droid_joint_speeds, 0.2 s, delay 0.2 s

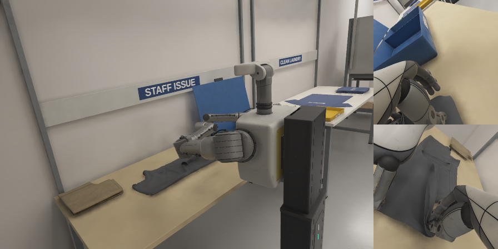R joints 51 57 -46 79 99 -69 -52, 693 -345 835, -2 -7 -100, 27 96 -7, 0, tips 18 48 132, 25 60 135, 7 59 135, -11 54 131. L joints 76 -3 -69 68 76 -59 -12, 556 -305 853, 0 7 -100, 5 100 7, 44, tips 14 -21 134, 25 -81 135, 7 -81 135, -11 -82 131. Torso joints 688. Base. Camera -363 940 1549, 65 -70 -29, -75 -65 -11

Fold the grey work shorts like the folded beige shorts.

[0.00, 0.00, 0.00, 0.00, 0.00, 0.00, 0.00, 1.00, 0.000, 0.000, 0.000, 0.000, 0.000, 0.000, 0.000, 0.000, 0.000, 0.000, 0.000, 0.000, 0.00, 0.00, 0.00, 0.00, 0.00, 0.00, 0.00, 0.58, 0.000, 0.000, 0.000, 0.000, 0.000, 0.000, 0.000, 0.000, 0.000, 0.000, 0.000, 0.000, 0.000, 0.000, 0.000, 0.00]
